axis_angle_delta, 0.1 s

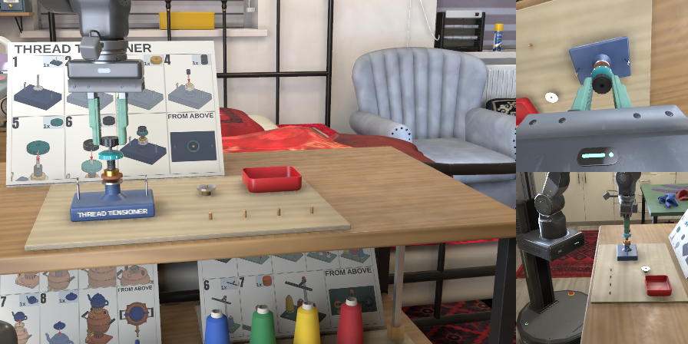R 527 22 133, -1 0 -100, -49 87 1, 28. Camera -282 -607 328, 88 40 -24, 42 -91 0

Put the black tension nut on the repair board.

position: 0.0 0.1 0.0; rotation: 0.77 -0.18 0.61 0.2; gripper: 0.0
